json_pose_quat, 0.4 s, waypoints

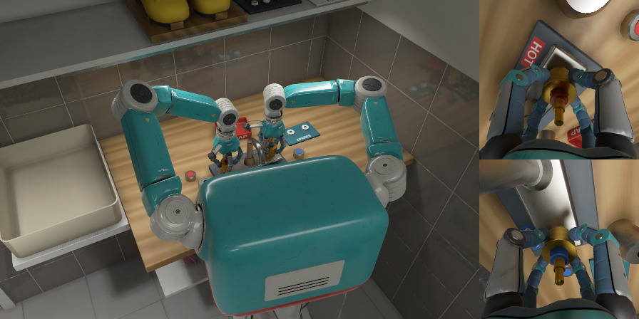R 437 -94 891, 0 0 -100, 63 -77 0, 36, tips 0 -25 123, 25 0 123, 0 24 123, -24 0 123. L 400 73 891, -1 0 -100, -4 100 0, 36, tips 0 25 123, 24 0 123, 0 -24 123, -25 0 123. Base. Camera -542 255 1857, 69 -17 -70, -24 -97 0
{"right": {"position": [0.437, -0.094, 0.891], "rotation": [0.002, 0.942, 0.336, 0.000], "gripper": 0.036, "thumb": [0.000, -0.025, 0.123], "index": [0.025, 0.000, 0.123], "middle": [0.000, 0.024, 0.123], "ring": [-0.024, 0.000, 0.123]}, "left": {"position": [0.400, 0.073, 0.891], "rotation": [0.003, 0.020, -1.000, 0.002], "gripper": 0.036, "thumb": [0.000, 0.025, 0.123], "index": [0.024, 0.000, 0.123], "middle": [0.000, -0.024, 0.123], "ring": [-0.025, 0.000, 0.123]}, "base": [0.000, 0.000, 0.000]}

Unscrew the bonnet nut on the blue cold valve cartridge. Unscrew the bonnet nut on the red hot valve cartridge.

{"right": {"position": [0.438, -0.093, 0.892], "rotation": [0.005, 0.978, 0.208, 0.004], "gripper": 0.044, "thumb": [0.000, -0.029, 0.123], "index": [0.029, 0.000, 0.123], "middle": [0.000, 0.028, 0.123], "ring": [-0.028, 0.000, 0.123]}, "left": {"position": [0.400, 0.073, 0.892], "rotation": [0.003, -0.108, -0.994, 0.002], "gripper": 0.045, "thumb": [0.000, 0.028, 0.123], "index": [0.029, 0.000, 0.124], "middle": [0.000, -0.029, 0.123], "ring": [-0.029, 0.000, 0.123]}}
